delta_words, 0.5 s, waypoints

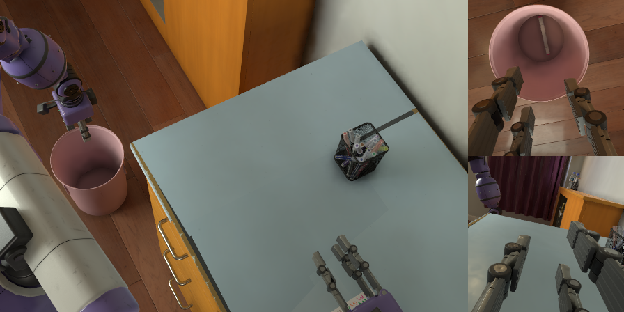R 235 1070 345, -49 0 87, 87 0 49, 38. L -365 1489 850, 0 100 0, 49 0 -87, 45. Camera 1949, 4 89 46, 100 -5 0

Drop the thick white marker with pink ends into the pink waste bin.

done
